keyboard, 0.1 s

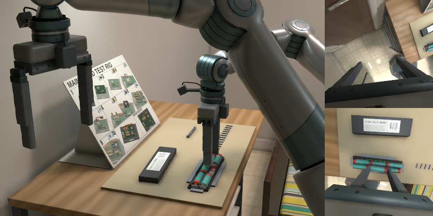R 133 535 1169, 1 100 1, 36 -1 93, 64. L -194 292 764, 0 100 0, 59 0 81, 128. Base. Camera 599, 0 32 95, 100 1 0

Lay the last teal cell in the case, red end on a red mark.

R> x10
